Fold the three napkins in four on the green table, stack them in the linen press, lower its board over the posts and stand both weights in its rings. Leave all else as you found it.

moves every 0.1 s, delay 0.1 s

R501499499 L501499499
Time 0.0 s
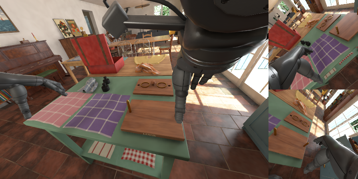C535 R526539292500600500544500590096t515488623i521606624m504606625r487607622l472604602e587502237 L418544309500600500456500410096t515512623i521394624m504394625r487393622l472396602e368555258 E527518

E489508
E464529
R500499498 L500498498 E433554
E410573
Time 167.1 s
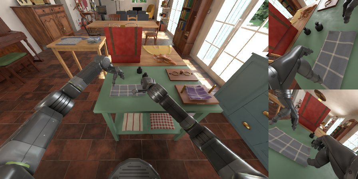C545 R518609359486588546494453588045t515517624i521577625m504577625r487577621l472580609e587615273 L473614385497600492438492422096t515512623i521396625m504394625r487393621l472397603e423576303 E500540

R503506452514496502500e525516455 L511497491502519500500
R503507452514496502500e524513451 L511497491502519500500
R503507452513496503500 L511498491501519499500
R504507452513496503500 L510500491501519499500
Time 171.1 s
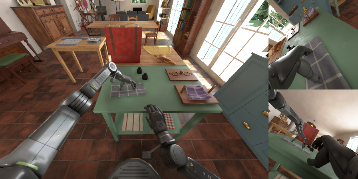C545 R520614317472558576490419558045t515517624i521577625m504577625r487577621l472580609e603621224 L489628379502600500401502484096t514512623i521396625m504393625r487393621l472396602e439579306 E500540

L500501494500480500500t501500500
L500501492500480500500m499502501
L500501491499480500500
L500501491499480500500t502499500
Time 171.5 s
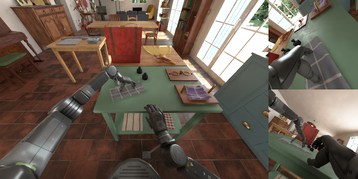C545 R520614317472558576490419558045t515517624i521577625m504577625r487577621l472580609e603621224 L489628377502600501411502455096t514512623i521396625m504393625r487393621l472396602e426586301 E500540

L500501491500481500500
L500501490500481501500
L500501489499480501500t501499500m500503501
L501501488499480500500
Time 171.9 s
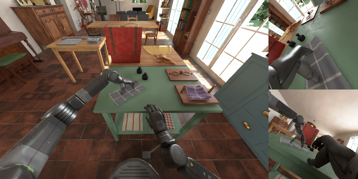C545 R520614317472558577490419557045t515517624i521577625m504577625r487577621l472580609e603621224 L490628374501600501426502432096t516512623i521396625m504393625r487393621l472396602e421589298 E500540

L500501487500480500500t500500501
L501501486500480501500t499501500
L501501485499481501500t499501500e497506496
L501501485499481500500t500501500e499506497
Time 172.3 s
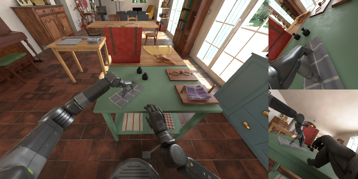C545 R520614317472558577489419557045t515517624i521577625m504577625r487577621l472580609e603621224 L490628370501600502445502416096t515512623i521396625m504394626r487393621l472396602e419592296 E500540

L501501485499480500500m500502500e501507496
L501501485499480501500
L501501485499480501500
L501501485500481500500
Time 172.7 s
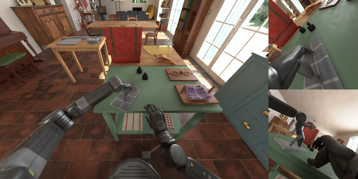C545 R520614317472558577490419557045t515517624i521577625m504577625r487577621l472580609e603621224 L491628363500600502474502404096t515513623i521396625m504394625r487393621l472396602e421595294 E500540

L501501486500481500500
L501501487499482500500m501502500
L501501490499487501500t501499500
L501501493499491501500
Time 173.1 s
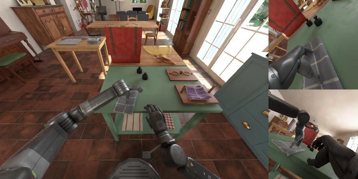C545 R520614317472558577490419557045t515517624i521577625m504577625r487577621l472580609e603621224 L491628359500600502497502400096t515513623i521396625m504394625r487393621l472396602e423598293 E500540

L500501496
L500500498m499501500
L500495499
L500489499
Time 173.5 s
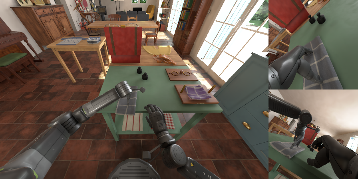C545 R520614316472558577490419557045t515517624i521577625m504577625r487577621l472580609e603621224 L491628357499600501505501400096t515512623i521396625m504394625r487393621l472396602e425598294 E500540

L500482500
L499480499m500499500
L499485499
hold
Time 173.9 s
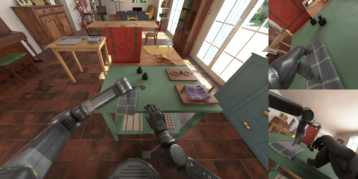C545 R520614316472558577490419557045t515517624i521577625m504577625r487577621l472580609e603621224 L492621357499600501505501400096t515512623i521396625m504395625r487393621l472396602e426596295 E500540

L500499500m500499500
hold
hold
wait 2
R497499500500499500500 L496498496503501498500t500491501i500503500m500504500r500504500l500502501
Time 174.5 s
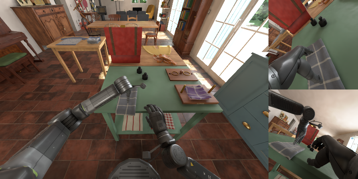C545 R520614316472558577490419558045t515517624i521577625m504577625r487577621l472580609e603621224 L492620357499600501505501400096t515512623i521396625m504394625r487393621l472396602e426596295 E500540

R495500500 L492497490507503496500t500485501i500508500m500509500r500509500l500506503e478504489
R492500500501498501500 L487495484511505494500t500483501i500510500m500512500r500512500l500508504
R489500501501498501500 L484494480513507492500t499486500i500508499m500512500r500512500
R488500501501498501500 L483494478514508491500t499486500i500509499m500512500r500512500l500505502
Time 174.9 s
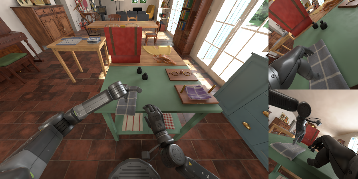C545 R518614317470557576489418557045t515517624i521577625m504577625r487577621l472580609e602622225 L488619353506599513500513401076t515496624i521406626m504404625r487404621l472402606e418598291 E500540

R488500501501498501500 L483494477515508491500t500493500i500512500m500512500r500512500l500507503
R489501501500497500500 L483494478515508491500t500493500i500512500m500512500r500512500l500511503
R489501501500497500500 L483495478515508491500t500498500i500501500m500499500r500505500l501510502
R489501501501497501500 L483494479515508491500t500491500i500501500m500499500r500503500l501508500
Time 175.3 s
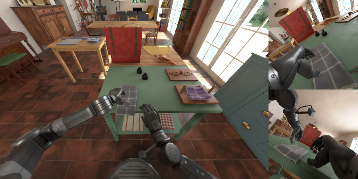C545 R513615318467557575487418556045t515517624i521577625m504577625r487577621l472580609e599624227 L482617344521592532491534406052t515486624i521419625m504418625r487419622l472413609e402601277 E500540

R489500501501498501500 L484495479515508492500t500498500i500504500m500504500r500503500l500502500
R489501502500498501500 L487497478515507493500i500505500m500505500l500504500
R488502502 L492500477516505494500i500504500m500505500
R487503503501499500500 L499504477517503497500t500498500m500500499e493512460
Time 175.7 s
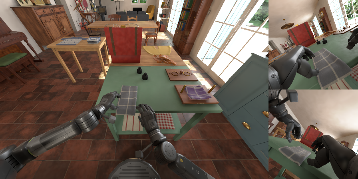C545 R509615318464555575487417555045t515517624i521577625m504577625r487577621l472580609e596625228 L476614336535580548487555417047t515482624i521422625m504420625r487422622l473419609e388601259 E500540

R485504504 L503507476518501499500t501491499i500504500m500501500e502519460
R485504505501500500500 L505508476519500500500t500499500i500501500e509523458
R486504505501500500500 L506508477519500500500t500503500m500503500
R488507503503500500500e487504499 L505511480518500500500m500502500
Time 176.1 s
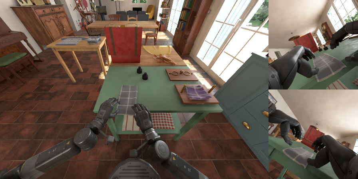C545 R502617320463554576487417554045t515517624i521577625m504577625r487577621l472580609e590628230 L477616326537565567486575435041t515478624i521424625m504421625r487422622l473420609e387607241 E500540

R491512500505500500500e489503492 L503515483517499500500
R495520498508500501500e495502491 L502522487516499500500e517514469
R499527496512501500500e505499500 L501528491515499500500e507506491
R500530498513500500500 L502530497514500500500
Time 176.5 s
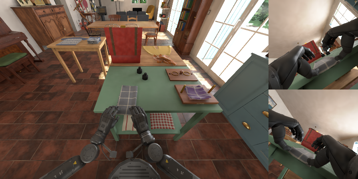C545 R499625320464545582487411543045t515517624i521577625m504577625r487577621l472580609e587630229 L478625320536545582487589456045t515483624i521424625m504423625r487422622l473420609e395616225 E500540

R500528504511499500500 L502528505512501500500
R500523512508499500500 L502522512509501500500
R500514518505500500500 L501513518
R500505519 L500504519502500500500
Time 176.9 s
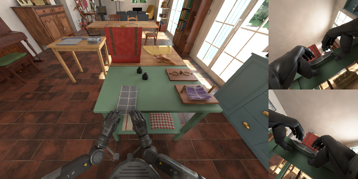C545 R499633322463535586486406532045t515517624i521577625m504577625r487577621l472580609e588629234 L479634322537534586487594468045t515483624i521424625m504423625r487422622l473420609e397617229 E500540

R500498516 L500497516
R501493509 L500493509
R501488503 L500489503
R501486499 L500486499
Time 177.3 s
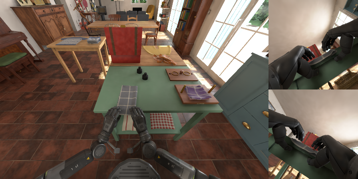C545 R499632327464534587487406531045t515517624i521577625m504577625r487577621l472580609e586629238 L479632328537533587487594469045t515483624i521424625m504423625r487422622l473420609e398618233 E500540

R500484498 L500484498
R500485498 L501485499
R500488499 L501489499
R501493500 L500493500
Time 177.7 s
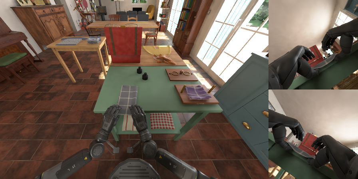C545 R499626327464534587486406532045t515517624i521577625m504577625r487577621l472580609e587629237 L479627327537533587487594469045t515483624i521424625m504423625r487422622l473420609e397618232 E500540

R501497500 L500496500
hold
R500499500
hold
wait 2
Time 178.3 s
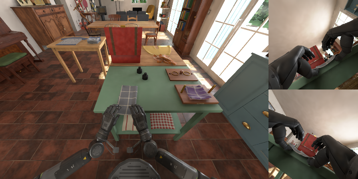C545 R499625326464534587487406532045t515517624i521577625m504577625r487577621l472580609e587629236 L478625327537533587487594469045t515483624i521424625m504423625r487422622l473420609e396617231 E500540

R501500502 L502501501
hold
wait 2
R500501500t500505500i500495500m500495500r500495500l500494500 Lt500495500i500505500m500505500r500505500l500504500
L500501500
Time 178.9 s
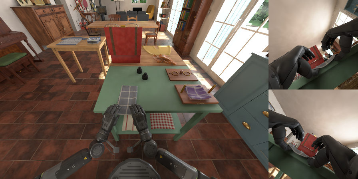C545 R499625327464534587487406531045t515517624i521577625m504577625r487577621l472580609e587629236 L479626327537533587487594469045t515483624i521424625m504423625r487422622l473421609e397617232 E500540

R501501500t500505500i500495500r500495500l500494500 Li500505500r500505500l500504500
R501501499t500504500i500495500m500495500r500495500l500494500 L500501499t500497500i500505500m500505500r500505500l500504500
Rt500503500i500495500r500495500l500494500 L500501499t500497500i500505500r500505500l500504500
R500501499t500503500i500495500m500495500r500495500l501495500 L501501499i500505500m500504500r500505500l500504500
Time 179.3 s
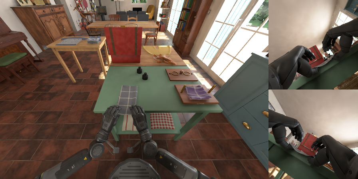C545 R499626326464534587487406531032t515523624i521570625m504570625r487570621l472571609e587629236 L479626327537533587487594469033t515478624i521431625m504429625r487429622l473426609e397617231 E500540

R501501500t500504500i500495500m500495500r500495500l501495500 L501501500t500497500i500505500m500505500r500505500l500505500
R501502500i500495500m500495500r500495500l500495500 L500501500t500497500i500505500r500505500l500505500
R501501499t500504500i500495500m500495500r500495500l500495500 L500501499t500497500i500505500m500505500r500505500l500505500
R500501499t500504500i500495500m500495500r500495500l500496500 L500501499t500497500i500505500m500505500r500505500l500505500
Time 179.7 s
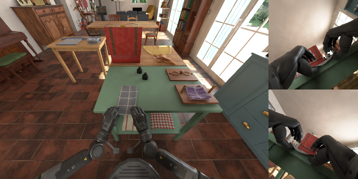C545 R499626326464534587487406531021t515527624i521563625m504564625r487563621l472564609e587629236 L479627326537533587487594469023t515474624i521437625m504435625r487436622l472433609e397617231 E500540

Rt500504500i500495500m500495500r500495500l500495500 L500501499t500496500i500505500m500505500r500505500l500505500
R501501500t499504500i500495500m500495500r500495500l500495500 L500501500t500496500i500505500m500505500r500505500l500506500
R501502500t499504500i500495500m500495500r500495500l500495500 L500502500t500496500i500505500m500505500r500505500l500506500
R501503499t500505500i500495500m500495500r500495500l500495500 L500502500t500496500i500506500m500505500r500505500l500506500
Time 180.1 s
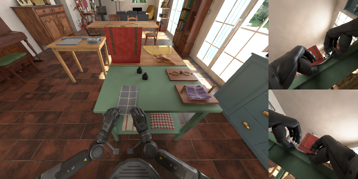C545 R499627326464534587487406532011t515532624i521557626m504557625r487557622l472558609e587629236 L479628326537533587487594469012t515470624i521443626m504442625r487442622l472440609e396617231 E500540

R501503499t500505500i500494500m500495500r500495500l500495500 L501502499t500496500i500506500m500505500r500505500l500506500
R501503500t500505500i500494500m500495500r500495500l500495500 L501502499t500496500i500506499m500505500r500505500l500506500
Rt500505500i500494499m500495500r500495500l500495500 L501502500t500496500i500506499m500505500r500505500l500506500
R500499501t500505500i500494498m500495500r500495500l500495500 L500500501t500496500i500505499m500505500r500505500l500506500
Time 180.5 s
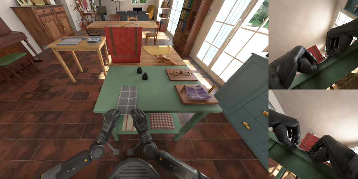C545 R499628325464534587487406531001t515536624i521552626m504552625r487552622l472553609e588629236 L479628325537533587487594469002t515466624i521450625m504447625r487448622l472446610e397617231 E500540

R500496502498500500500t500506500m500495500r500496500 L500496503498500501500t500495500m500505500r500505500
R500492504496500500500 L500492505495500501500t500494500m500504500
R501487507493500500500t501511497i499495499m500497498 L500486507492500500500t500493500
R501484508492500501500t502518494i499491497m501495497 L500483508491500500500t500495499
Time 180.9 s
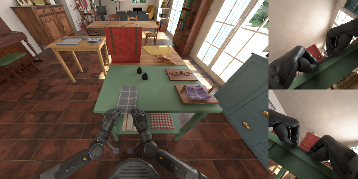C545 R499626327464539585486408537000t514537626i522551626m504549627r487547622l472548609e586629235 L478626327537539584487592463000t515464626i521452625m504452626r487453622l472451610e396617230 E500540

R501485507493500501500t503523491i498488495m501493496 L501484507492500500500t501488496i500505498m500504498
R500489505494500500500e492503495 L501488505494500500500t502482493i499509496m500505497e504503496
R500494503 L501493503t502478492i499510496m501506497e503502497
Le501501499
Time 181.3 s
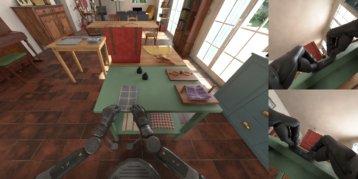C545 R499621329463546581487411544000t514538625i520551626m504550626r487547622l472548609e583631233 L479621329537546581487588455000t515464625i521453624m504453625r487453622l472451610e398618229 E500540

Rt503521492
hold
R501499501 L500498501
R501496504498500500500 L501496504497500501500
R501493507494501500500 L501492507494501500500
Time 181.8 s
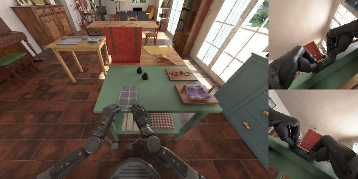C545 R499621329464546581487411544000t514538625i520551626m504550626r487547622l472548609e583631233 L479621329537546581487589456000t515463625i522453625m505453626r487453622l472451610e398618229 E500540

R501488511490501501500 L502487512491501500500
R501485515486501501500 L503483516487501500500
R502482518483501500500 L504481519483502501500
R501482519482501500500 L504481521481502501500
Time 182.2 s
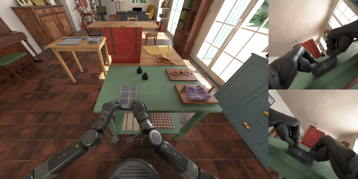C545 R499616334464558574489419558000t514538625i520551626m504550626r487547622l472548609e584629245 L479615334538558572486581443000t515463625i522453625m505453626r487453622l472451610e392612243 E500540

R501482521481502500500 L503481523481502501500
R501484523481502501500 L503483524481502501500
R502485526481502501500 L503484527481503501500
R503486528481502501500 L504485530480503501500e500463547
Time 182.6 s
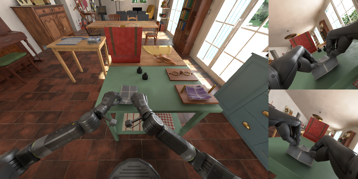C545 R500610342466575557491437577000t514538625i520551626m504550626r487547622l472548609e581623264 L481609343538575553483563424000t515463625i522453625m505453626r487453622l472451610e389599264 E500540

R503487528481503501500 L504487531480503501500e504464543
R503488529481503502500 L504487531481503501500e508467539
R503493529481503502500 L504492530481503501500e512472535
R504498529481503502500 L504497530481502501500e516476533
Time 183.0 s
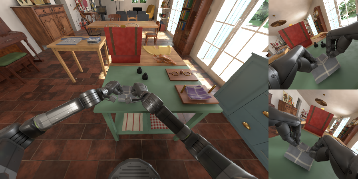C545 R501607352466586539494457590000t514538625i520551626m504550626r487547622l472548609e577617276 L482605353539586532479542412000t515463625i522453625m505453626r487453622l472451610e391588276 E500540

R503504528482502502500e489479527 L504504531481502502500
R503508528482502502500e496474527 L504508531482503502500
R504511528482503502500e498472525 L504511531482503502500
R504512529483503502500e498471524 L504513530483502502500
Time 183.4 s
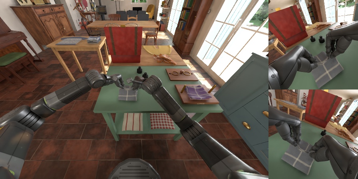C545 R502609364464593512499486599000t514539625i520551626m504550626r487547622l472548609e572605290 L483608367537593503474514405000t515463625i522453625m505453626r487453622l472451610e402578292 E500540

R504514529486503503500e494476520 L504517530485502502500
R504517528488503502500e489482515 L503520529488502502500
R504519526490502502500 L503521528490502502500
R503518525491502502500 L503521527491502502500
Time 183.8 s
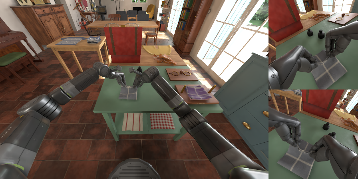C545 R503615374462592496503505600000t514539625i520551626m504550626r487547622l472548609e570598295 L484614377534593484470494405000t515462625i522453625m505453626r487453622l472451610e413576299 E500540

R503515520494502501500 L502517521494501501500
R502510513496502500500 L501511514496500501500
R501504506498501500500 L499505506
L500501501
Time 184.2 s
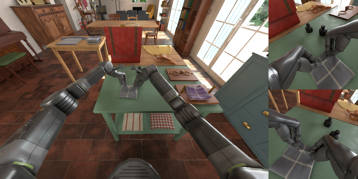C545 R504622382460591487505516599000t514539625i520551626m504550626r487547622l472548609e564593299 L485622386533591473468484406000t515462625i522453625m505453626r487453622l472451610e428575305 E500540

R500499499
hold
hold
hold
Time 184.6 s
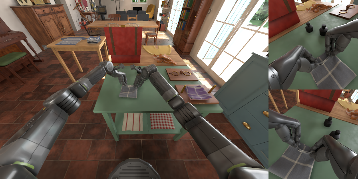C545 R504622383460591487505516599000t514539625i520551626m504550626r487547622l472548609e563593299 L485622387532591474469484406000t515462625i522453625m505453626r487453622l472451610e429575305 E500540

R501499498
R501498497 L499497497
hold
L500498498
hold
